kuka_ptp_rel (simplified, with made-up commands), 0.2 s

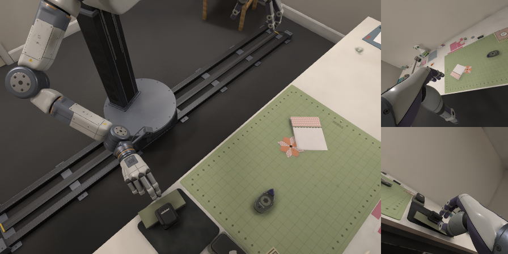R joints -13 55 -11 88 -64 -40 128, 531 -587 50, 69 -37 -62, 52 -34 79, 14, tips 15 32 125, 23 61 125, 7 62 125, -10 40 66, -22 39 59. L joints 96 -4 -69 69 52 -97 65, 615 -113 378, 0 0 -100, -100 0 0, 96, tips 15 12 123, 21 -106 124, 4 -106 125, -13 -107 122, -28 -104 102. Torso joints 659. Base. Camera 760 -790 846, -25 49 -83, 89 45 0

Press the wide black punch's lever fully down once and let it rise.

R: PTP_REL {A1 0.26, A2 3.98, A3 0.20, A4 2.05, A5 13.00, A6 3.33, A7 -5.68}
R: GRIP(14.0)
